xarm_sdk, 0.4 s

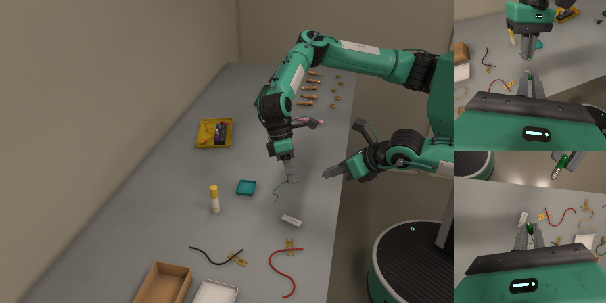R 717 -186 159, 3 39 -92, 62 72 32, 13. L 674 -88 217, 25 -75 -62, -97 -21 -15, 9. Camera 1309 458 832, -43 -71 -55, -83 55 -7
right.set_servo_cartesian([717.2, -185.8, 159.1, 160.8, -12.8, 143.7])
right.set_gripper_position(100)
left.set_servo_cartesian([673.6, -87.6, 216.7, -166.4, -50.7, -88.6])
left.set_gripper_position(72)

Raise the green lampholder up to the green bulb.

right.set_servo_cartesian([699.9, -156.2, 171.2, 162.4, -32.7, 117.0])
right.set_gripper_position(0)
left.set_gripper_position(2)
